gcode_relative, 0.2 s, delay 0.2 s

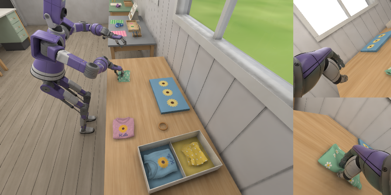R 510 -21 18, 13 0 -99, 99 3 13, 16, tips 15 30 125, 21 61 126, 4 61 125, -12 64 121. L 570 226 212, 46 -18 -87, -81 31 -50, 27, tips 15 -26 125, 21 -68 126, 4 -67 126, -12 -68 122. Base. Camera 559 -1203 841, 14 70 -70, 99 -16 4

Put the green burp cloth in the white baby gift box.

T1 G91 G1 X1.9 Y-0.3 Z-0.7 A0.0 B0.0 C0.0 S0.0
T1 M100 (thumb) 0.0 2.9 0.1
T1 M100 (index) 0.0 -3.6 0.1
T1 M100 (middle) 0.0 -3.1 0.1
T1 M100 (ring) 0.0 -2.5 0.0
T2 G91 G1 X0.0 Y0.0 Z0.0 A0.0 B0.0 C0.0 S26.4
